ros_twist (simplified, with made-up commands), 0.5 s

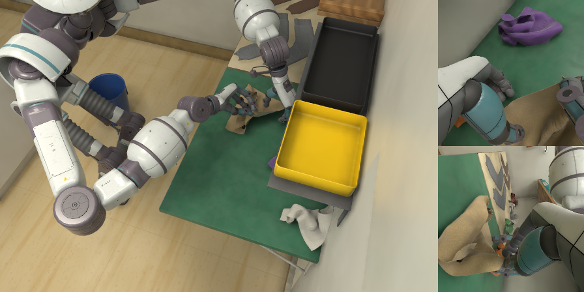R 749 28 907, 74 21 -63, -9 97 22, 0, tips 20 47 154, 31 62 155, 5 60 154. L 833 106 840, -24 9 -97, -89 38 26, 60, tips 21 -18 153, 30 -98 155, 6 -98 154. Base. Camera 931 -805 1918, -19 53 -83, 95 32 -1

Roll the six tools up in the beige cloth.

right_twist: {linear: {x: 0.000, y: 0.000, z: 0.000}, angular: {x: 0.00, y: 0.00, z: 0.00}}
right_gripper: {position: 0.000}
right_thumb: {thumb_x: 0.000, thumb_y: 0.000, thumb_z: 0.000}
right_index: {index_x: 0.000, index_y: 0.000, index_z: 0.000}
right_middle: {middle_x: 0.000, middle_y: 0.000, middle_z: 0.000}
left_twist: {linear: {x: -0.056, y: -0.002, z: -0.002}, angular: {x: 0.04, y: 0.12, z: 0.00}}
left_gripper: {position: 0.060}
left_thumb: {thumb_x: 0.000, thumb_y: 0.000, thumb_z: 0.000}
left_index: {index_x: 0.000, index_y: 0.000, index_z: 0.000}
left_middle: {middle_x: 0.000, middle_y: 0.000, middle_z: 0.000}
cmd_vel: {linear: {x: 0.000, y: 0.000}, angular: {z: 0.000}}
